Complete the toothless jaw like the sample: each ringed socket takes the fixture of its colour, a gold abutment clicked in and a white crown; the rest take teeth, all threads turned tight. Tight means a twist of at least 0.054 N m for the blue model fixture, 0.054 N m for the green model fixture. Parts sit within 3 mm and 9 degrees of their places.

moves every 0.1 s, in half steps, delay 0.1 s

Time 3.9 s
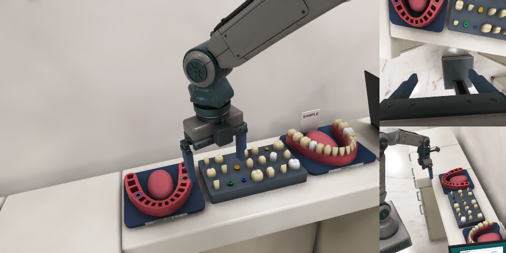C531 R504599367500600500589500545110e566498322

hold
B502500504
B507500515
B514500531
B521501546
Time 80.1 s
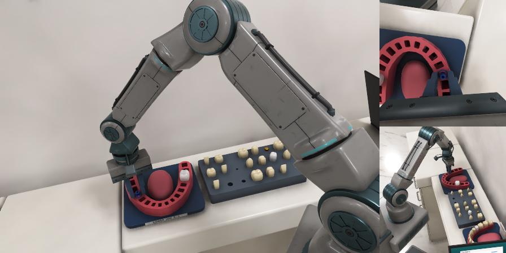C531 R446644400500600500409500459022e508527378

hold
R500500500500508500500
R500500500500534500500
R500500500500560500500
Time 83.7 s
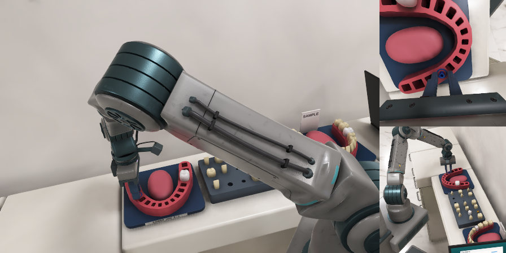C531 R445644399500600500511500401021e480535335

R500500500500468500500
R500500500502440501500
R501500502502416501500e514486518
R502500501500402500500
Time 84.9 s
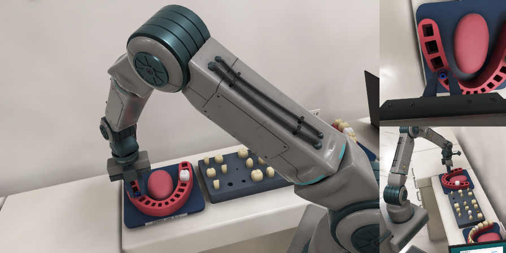C531 R445644400500600500595500532021e490527350

R502500501500398500500
R500500500500396500500
R500500500500396500500e516496525
R500500500500398500500
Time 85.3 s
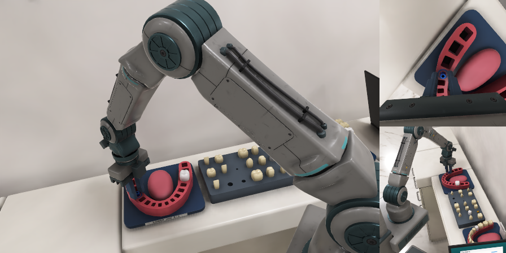C531 R446644399500600500545500589021e495525357

R500500500500398500500
R499500502500398500500
R500500500502398501500
R501500498502396501500
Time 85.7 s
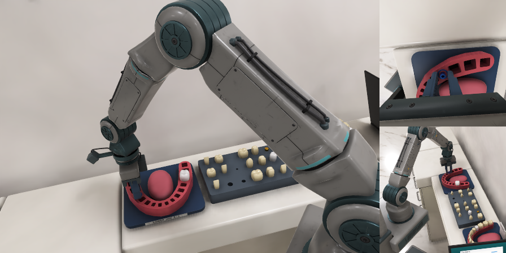C531 R445644400500600499469500595021e499525363

R500500500501396498500
R501500502501404498500
R500500500500420500500
R501500498500442500500
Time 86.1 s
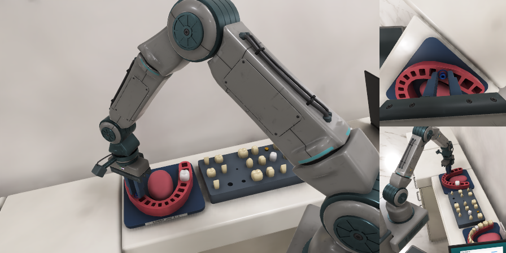C531 R445644400500600500411500546021e503525370

R502500501500470500500
hold
hold
R498500499500500500487
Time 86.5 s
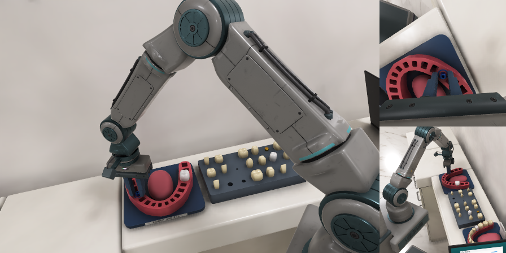C531 R446644400500600500402500520021e505526372

hold
hold
hold
R500500500500502500500
R500500500500520500490
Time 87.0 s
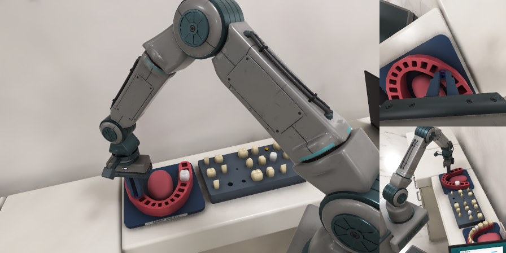C531 R445644400500600500402500520012e505526372

R500500500500546500500
R500500500500572500500
R500500500500594500500
R500500500499602502500
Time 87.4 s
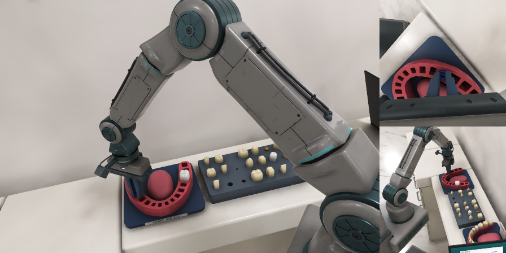C531 R445644400500600500414500550012e503525370

R500500500499604502500
R500500500500604500500e475500462
R500500500500606500500
R501500498500606500500
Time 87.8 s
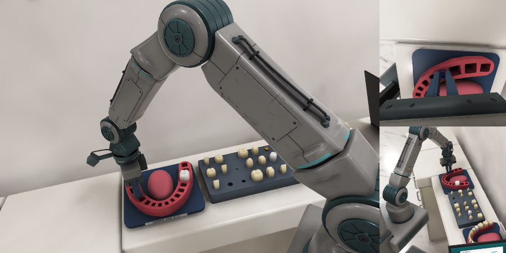C531 R445644400500600500475500597012e498525363

R501500498499604502500
R501500498499604502500
R501500498498604499500
R501500498498604499500
